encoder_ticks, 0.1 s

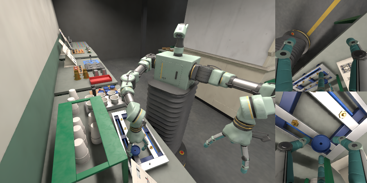R joints 83 -8 -95 50 -124 99 139, 568 86 84, 0 0 -100, 36 93 0, 70, tips 0 -43 146, 37 21 147, -37 22 147. L joints 105 80 -98 112 -125 117 43, 386 458 219, 0 0 -100, 62 78 0, 142, tips 0 82 147, 71 -41 147, -71 -41 147. Torso joints 387. Base. Camera 914 386 708, -66 -56 -49, -66 75 2
2987,1955,968,2614,641,3171,3633,70,0,-43,146,37,21,147,-37,22,147,3239,2964,936,3317,630,3378,2541,142,0,82,147,71,-41,147,-71,-41,147,387,0,0,2048

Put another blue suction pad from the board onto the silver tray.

3018,2050,975,2784,638,3199,3699,71,0,-43,146,37,21,147,-38,22,147,3239,2963,936,3318,630,3379,2543,142,0,82,147,71,-41,147,-71,-41,147,387,0,0,2048
